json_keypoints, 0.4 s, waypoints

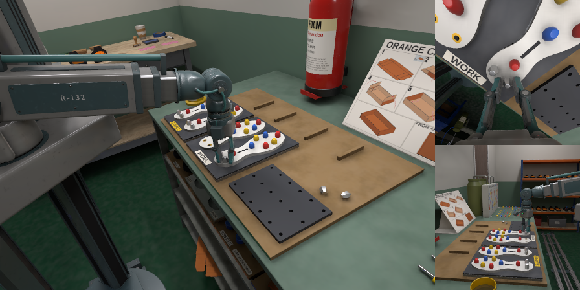R 390 359 53, -1 0 -100, 97 23 -1, 24. Base. Camera 740 -208 525, -46 70 -54, 87 47 -12
{"arm": {"points": [390.2, 358.7, 172.7, 368.3, 353.6, 52.8, 410.7, 363.5, 52.5]}, "base": [0.0, 0.0, 0.000]}

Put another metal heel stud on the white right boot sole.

{"arm": {"points": [391.2, 358.3, 192.5, 369.7, 354.2, 72.5, 412.3, 363.8, 72.5]}, "base": [0.1, 0.0, 0.000]}
